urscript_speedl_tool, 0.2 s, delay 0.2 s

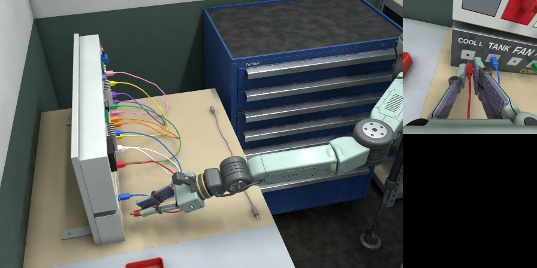R -164 848 771, -92 39 -6, -15 -21 96, 12. Base. Camera 914, -2 62 78, 100 3 0

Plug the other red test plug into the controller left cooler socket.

speedl(in_tool([0.020, -0.003, 0.038, 0.00, 0.00, 0.00]), a=5)
rq_move(255)
set_base([0.000, 0.000, 0.00])
